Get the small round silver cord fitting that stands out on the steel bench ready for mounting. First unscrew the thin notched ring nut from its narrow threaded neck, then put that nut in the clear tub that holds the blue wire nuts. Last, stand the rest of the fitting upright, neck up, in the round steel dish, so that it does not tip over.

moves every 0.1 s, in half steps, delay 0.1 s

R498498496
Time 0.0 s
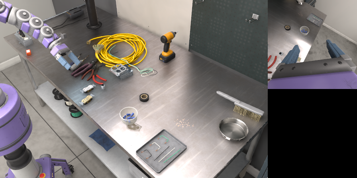C542 R412712535563563454474460412094e323637566

R498500498
R498502504504502500500
R500510512508504500500
R500518520512506500500
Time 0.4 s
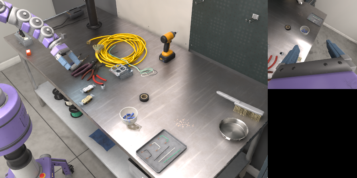C542 R412712536563563454474461412094e323637566

R502526532516508500500
R502532542520512502500e528502510
R503538550524516502500e536500510
R503544554528520502500e540502512
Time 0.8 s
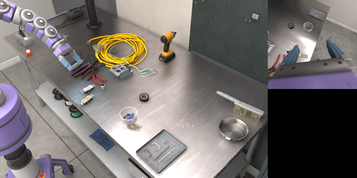C542 R412718543559568457468471410094e327638568

R501550556532524502500e546506511
R501554562534528504500
R503554566536532504500
R503558566540538506500e564516509
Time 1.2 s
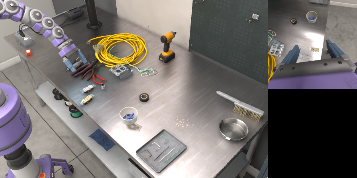C542 R413731558550579464449493414094e337640571

R505556568540542506500e570514505
R507556560538546508500e574520503
R511554560538550508500e574526503
R515554554538554508500e576530499
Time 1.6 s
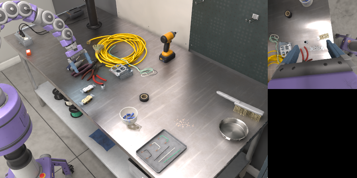C542 R414742571538588472427510432094e351644572

R519550548534556508500e578534497
R520550538532558508500e578538493
R526548532530560508500
R530546524528562510500
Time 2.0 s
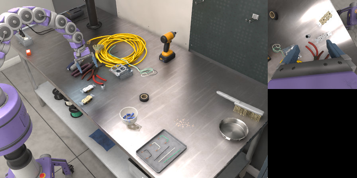C542 R419756583522596483404518478094e367651572

R534542516524560510500
R534542506520558508500
R532540500516554508500
R532536496514552506500
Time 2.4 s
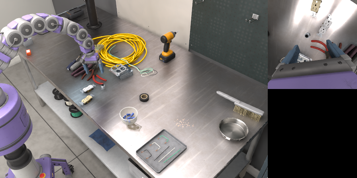C542 R426765586510599491403512519094e382661568

R532534490512548506500
R532528488510544506500
R526526484508538506500
R520522484506532504500
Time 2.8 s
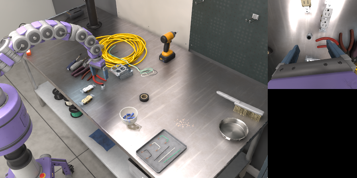C542 R434774585502600497418503557094e392669564

R516514486504524502500
R512510488504518500500
R508506492502510500500
hold
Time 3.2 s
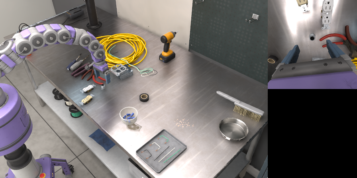C542 R437777582500600500429500570094e397674560

R498500496500500500500
hold
hold
R498496498
hold
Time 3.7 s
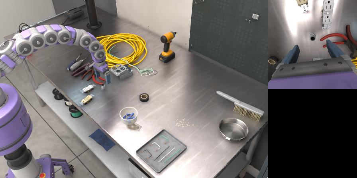C542 R437778582500600500429500570094e398675560

R498496498
R496494496
hold
hold
R500496498
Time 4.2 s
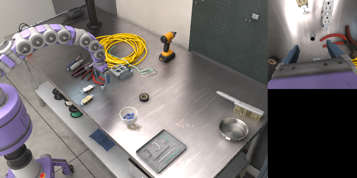C542 R437777582500600500429500570094e397674560

hold
R498498498500504500460
R494510496500518500460
R492522494502530500460
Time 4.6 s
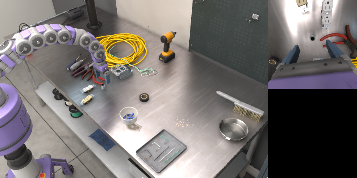C542 R437777582500600500431500572088e397674560

R492526494502538500460
R492524494500544500468
R494512496500566500500
R498502498502590500500
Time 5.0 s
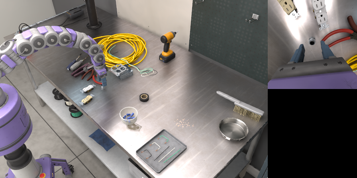C542 R435784581500600499457500590052e398678560

R500496498502604498500
R500496498502606500500
R500496498502606500500
R498496496500606500500
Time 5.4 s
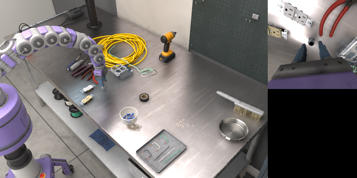C542 R435784581500600500532500595043e398678560

R498496498500606500500
R498496498502606500500
R500498498502608500500
R500498498502606500500
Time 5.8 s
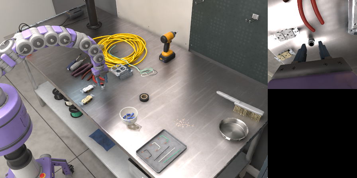C542 R435784581500600500590500544043e398678560

R498498498500606500500
R498496498500602500500
R498496498502584500500
R500496498502564500500
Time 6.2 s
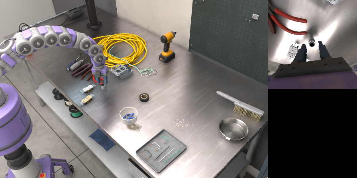C542 R435784581500600500595500470043e397678561

R500496496500550500500
R498496498500538500500
R498496498500522498500
hold
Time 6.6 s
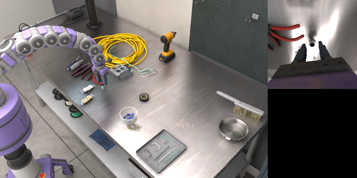C542 R435784581500600500581500441043e397678560

hold
R498500498500492502500
R498504498500486502500
R498508496500480500500
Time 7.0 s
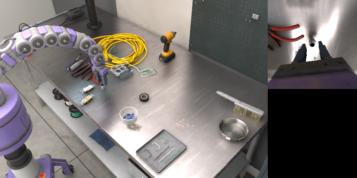C542 R435784581500600499581500442043e397678561

R498508496500474500500
R496508496502470500500
R496510498502468500500
R498508496500470500500
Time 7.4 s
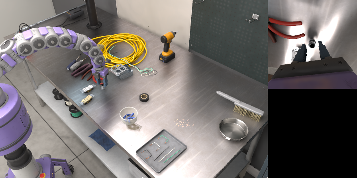C542 R435786581500600500590500456043e398680560

R498508496500476500494
R498504498500482500500
R496502498500488500500
hold
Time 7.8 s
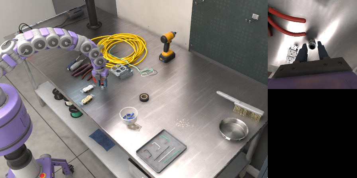C542 R435789581499600500596500473037e398682561

hold
R500496498500500500464
hold
hold
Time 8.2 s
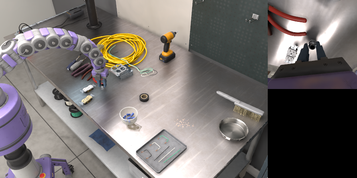C542 R435789581499600500597500476028e398682561

hold
hold
R498502498
R498506498
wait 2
